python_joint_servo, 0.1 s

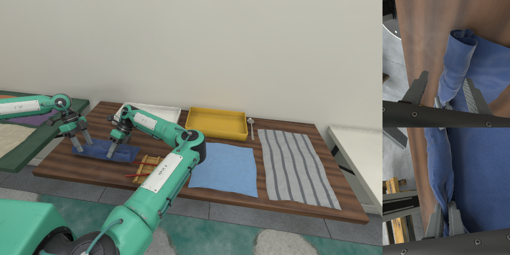R joints 90 26 -97 80 -46 85 -29, 557 -38 31, -56 39 -73, 78 -5 -63, 9. L joints 98 33 -99 93 -59 77 -36, 568 77 64, -27 -34 -90, 96 -7 -26, 58. Torso joints 476. Base. Camera -41 -431 698, 78 4 -62, 8 -100 4
right.servo_j([1.568, 0.451, -1.698, 1.400, -0.797, 1.485, -0.513])
right.gripper.move(0.009)
left.servo_j([1.713, 0.584, -1.724, 1.626, -1.027, 1.339, -0.633])
left.gripper.move(0.058)
torso.move(0.476)
base.move(0.000, 0.000, 0.000)

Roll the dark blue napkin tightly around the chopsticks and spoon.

right.servo_j([1.544, 0.426, -1.689, 1.333, -0.733, 1.559, -0.512])
right.gripper.move(0.006)
left.servo_j([1.740, 0.633, -1.733, 1.750, -1.160, 1.223, -0.586])
